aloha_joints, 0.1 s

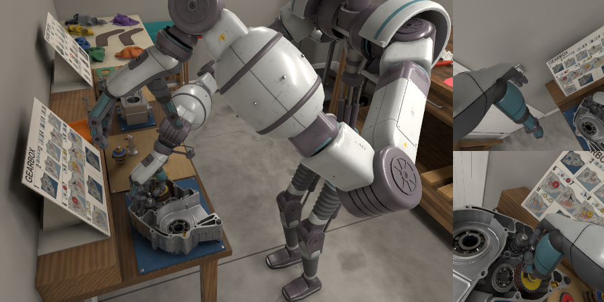R joints 54 22 -65 92 23 -68 49, 716 50 82, 3 1 -100, 97 24 3, 9, tips 24 38 133, 26 79 135, 9 54 93. L joints 75 46 -36 100 54 -100 33, 729 302 521, 0 0 -100, -100 0 0, 119, tips 22 14 152, 30 -130 154, 6 -130 154. Torso joints 568. Base. Camera 773 870 895, -29 -74 -61, -94 35 3
[1.310, 0.795, -0.631, 1.754, 0.949, -1.740, 0.577, 1.00, 0.022, 0.014, 0.152, 0.030, -0.130, 0.154, 0.006, -0.130, 0.154, 0.949, 0.392, -1.133, 1.607, 0.408, -1.193, 0.852, 0.07, 0.024, 0.038, 0.133, 0.026, 0.079, 0.135, 0.009, 0.054, 0.093, 0.568, 0.000, 0.000, 0.000]

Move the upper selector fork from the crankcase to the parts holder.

[1.310, 0.795, -0.630, 1.754, 0.949, -1.740, 0.577, 1.00, 0.022, 0.014, 0.152, 0.030, -0.130, 0.154, 0.006, -0.130, 0.154, 0.950, 0.392, -1.133, 1.605, 0.410, -1.194, 0.851, 0.06, 0.024, 0.040, 0.133, 0.026, 0.077, 0.135, 0.009, 0.054, 0.093, 0.568, 0.000, 0.000, 0.000]
